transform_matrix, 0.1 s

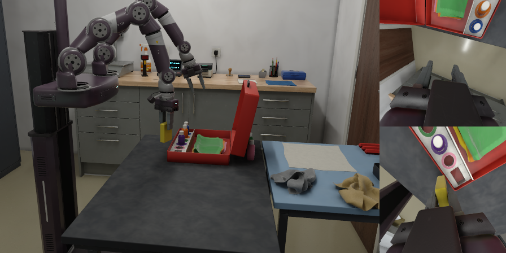R 406 -46 144, -1 0 -100, 90 -43 -1, 28. L 513 304 254, 33 8 -94, -94 3 -33, 49. Base. Camera 668 -1562 586, -10 96 -28, 99 11 1
right matrix: 0.433 0.901 -0.012 0.406 0.901 -0.433 0.001 -0.046 -0.004 -0.011 -1.000 0.144; gripper: 0.028
left matrix: -0.003 -0.942 0.335 0.513 -0.996 0.033 0.085 0.304 -0.091 -0.333 -0.938 0.254; gripper: 0.049
base: 0.000 0.000 0.000

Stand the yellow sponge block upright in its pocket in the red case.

right matrix: 0.270 0.963 -0.013 0.429 0.963 -0.270 -0.001 -0.059 -0.005 -0.012 -1.000 0.143; gripper: 0.025
left matrix: -0.003 -0.942 0.335 0.513 -0.996 0.033 0.085 0.304 -0.091 -0.333 -0.939 0.254
